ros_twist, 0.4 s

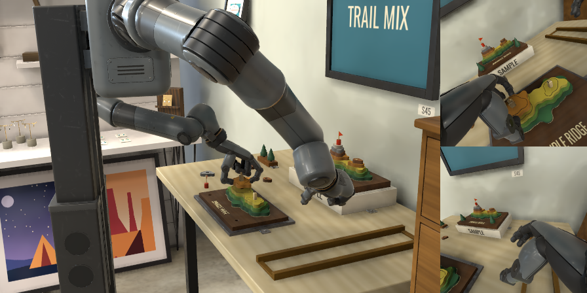R 461 -165 120, -16 65 -74, 97 24 0, 64, tips 17 6 124, 27 87 125, 6 87 125, -13 41 66. L 316 124 60, 1 -16 -99, -99 -16 2, 27, tips 17 -17 108, 27 -76 109, 6 -45 64, -13 -42 57. Base. Camera 111 -1261 566, 10 96 -27, 99 -11 -3

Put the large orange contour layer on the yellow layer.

right_twist: {linear: {x: 0.000, y: 0.000, z: 0.000}, angular: {x: 0.00, y: 0.00, z: 0.00}}
right_gripper: {position: 0.064}
right_thumb: {thumb_x: 0.000, thumb_y: 0.000, thumb_z: 0.000}
right_index: {index_x: 0.000, index_y: 0.000, index_z: 0.000}
right_middle: {middle_x: 0.000, middle_y: 0.000, middle_z: 0.000}
right_ring: {ring_x: 0.000, ring_y: 0.000, ring_z: 0.000}
left_twist: {linear: {x: 0.000, y: 0.000, z: -0.025}, angular: {x: 0.00, y: 0.00, z: 0.00}}
left_gripper: {position: 0.012}
left_thumb: {thumb_x: 0.000, thumb_y: 0.000, thumb_z: 0.000}
left_index: {index_x: 0.000, index_y: 0.000, index_z: 0.000}
left_middle: {middle_x: 0.000, middle_y: 0.000, middle_z: 0.000}
left_ring: {ring_x: 0.000, ring_y: 0.000, ring_z: 0.000}
cmd_vel: {linear: {x: 0.000, y: 0.000}, angular: {z: 0.000}}
